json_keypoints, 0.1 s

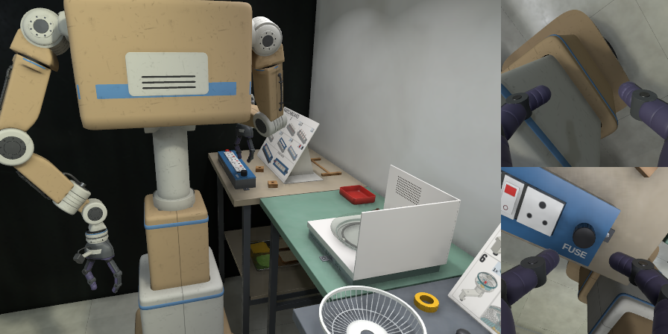R 353 -316 990, 1 -1 -100, -91 -41 0, 43, tips 0 -30 146, 0 29 147. L -55 225 755, -18 -2 -98, 53 84 -11, 58, tips 0 38 146, 0 -37 147. Base. Camera -1019 50 1454, 91 -26 -34, -27 -96 1
{"right": {"points": [352.4, -314.5, 1110.5, 381.6, -302.9, 990.5, 324.5, -328.4, 990.4], "thumb": [0.0, -30.0, 146.3], "index": [0.0, 29.2, 146.5]}, "left": {"points": [-34.1, 227.4, 873.0, -34.6, 257.6, 750.4, -75.9, 191.9, 759.3], "thumb": [0.0, 37.7, 146.3], "index": [0.0, -37.0, 146.7]}, "base": [0.0, 0.0, 0.000]}

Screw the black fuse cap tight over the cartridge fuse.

{"right": {"points": [352.0, -312.8, 1111.8, 384.1, -300.5, 992.2, 324.0, -327.3, 991.4], "thumb": [0.0, -35.9, 146.3], "index": [0.0, 35.2, 146.5]}, "left": {"points": [-34.4, 227.3, 873.0, -34.7, 257.8, 750.5, -76.4, 191.6, 759.4], "thumb": [0.0, 38.3, 145.9], "index": [0.0, -38.1, 146.7]}, "base": [-0.1, 0.0, 0.000]}
